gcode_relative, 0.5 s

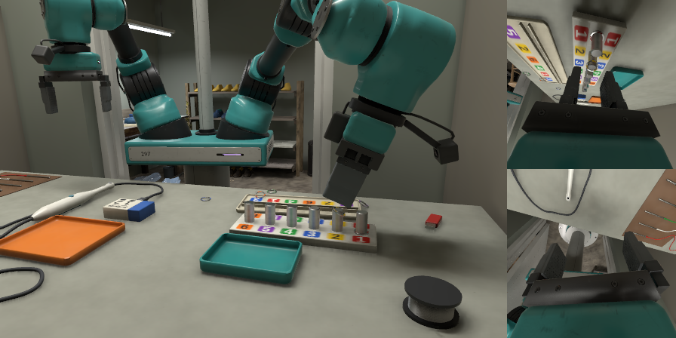R 566 -100 172, 0 0 -100, 31 -95 0, 94. L 774 405 72, -5 -35 -93, 99 -16 1, 34. Camera 1236 352 217, -96 -14 -25, -14 99 -2

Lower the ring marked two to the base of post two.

T1 G91 G1 X0.0 Y0.1 Z0.0
T2 G91 G1 X-0.1 Y1.0 Z-1.9 A-4.2 B0.6 C0.0 S34.1
